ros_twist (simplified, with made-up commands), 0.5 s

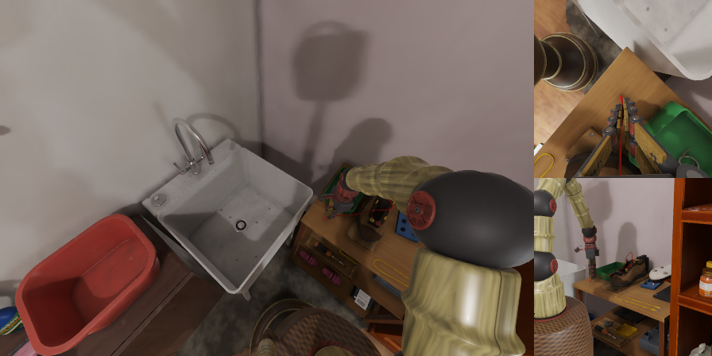R 499 247 48, 0 0 -100, 72 70 0, 2. Base. Head 39 54. Camera 34 241 841, 46 37 -81, 62 -78 0

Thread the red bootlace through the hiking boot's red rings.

twist: {linear: {x: 0.029, y: -0.031, z: -0.041}, angular: {x: 0.00, y: 0.00, z: 0.00}}
gripper: {position: 0.000}
cmd_vel: {linear: {x: 0.000, y: 0.000}, angular: {z: 0.000}}
head: {pan: 0.00, tilt: 0.00}
